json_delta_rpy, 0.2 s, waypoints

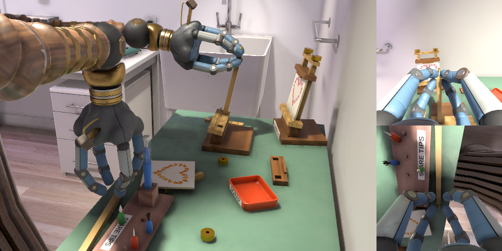R 342 -70 864, 0 0 -100, -65 76 0, 32, tips 0 -26 179, 26 0 179, 0 26 179, -26 0 179. L 589 294 1054, 98 -15 -16, 0 -72 69, 15, tips 0 15 179, 16 0 179, 1 -20 179, -18 1 179. Camera 555 -733 1283, -8 92 -39, 100 9 1

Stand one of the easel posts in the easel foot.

{"right": {"position": {"x": -0.1, "y": -0.1, "z": 0.3}, "index": {"index_x": -1.1, "index_y": 0.0, "index_z": -0.9}, "middle": {"middle_x": 0.0, "middle_y": 0.0, "middle_z": 0.1}, "ring": {"ring_x": 0.1, "ring_y": 0.0, "ring_z": 0.0}}, "left": {"position": {"x": -4.2, "y": 1.6, "z": -6.0}, "rotation": {"roll": 0.5, "pitch": 0.0, "yaw": 0.0}, "grip": 0.00, "thumb": {"thumb_x": 0.0, "thumb_y": -29.0, "thumb_z": -21.0}, "index": {"index_x": -41.0, "index_y": 0.0, "index_z": -34.0}, "middle": {"middle_x": -1.0, "middle_y": 43.0, "middle_z": -33.0}, "ring": {"ring_x": 43.0, "ring_y": -1.0, "ring_z": -33.0}}}
